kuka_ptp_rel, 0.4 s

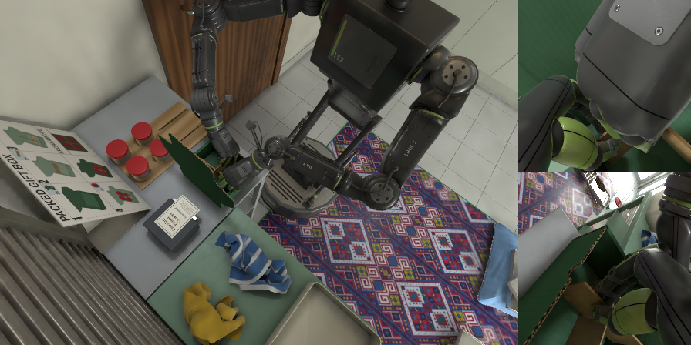R joints 69 45 -87 94 98 -44 -69, 497 -131 73, 33 5 -94, -18 98 -1, 0, tips 15 41 124, 23 55 125, 7 54 126, -10 43 56, -22 42 51. L joints 59 16 -86 92 16 -62 84, 524 -76 58, 14 -21 -97, -98 13 -17, 13, tips 15 -33 125, 24 -61 126, 6 -61 126, -10 -41 66, -22 -39 60. Torso joints 456. Base. Camera 732 170 872, -34 -22 -91, -71 69 10

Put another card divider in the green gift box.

R: PTP_REL {A1 -2.14, A2 -0.80, A3 -0.02, A4 -1.85, A5 -0.24, A6 1.29, A7 -1.91}
L: GRIP(13.5)
